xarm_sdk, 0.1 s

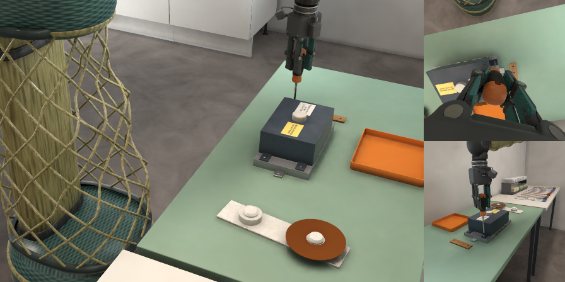R 738 93 1013, 0 0 -100, 46 89 0, 31. Camera 1088 -1362 1701, -32 78 -54, 92 40 3
arm.set_servo_cartesian([737.6, 93.3, 1012.6, -179.8, 0.1, 152.5])
arm.set_gripper_position(232)

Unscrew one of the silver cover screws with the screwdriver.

arm.set_servo_cartesian([737.8, 93.1, 1009.8, -179.8, 0.0, 139.7])
arm.set_gripper_position(161)
